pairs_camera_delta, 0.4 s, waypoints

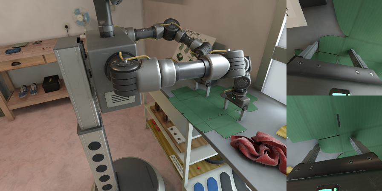R 496 95 992, 6 83 55, -40 -48 78, 100. L 392 -30 1208, 8 86 51, 39 44 -81, 101. Base. Camera 654, -7 -85 -53

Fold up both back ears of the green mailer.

R: position x=-2 y=+0 z=+6 rotation rx=-0.1 ry=-0.1 rz=+0.1 grip=-1 | L: position x=+4 y=+3 z=-11 rotation rx=+2.2 ry=-0.3 rz=+1.0 grip=-1 | base forward=+0 left=+0 turn_left=+0.0
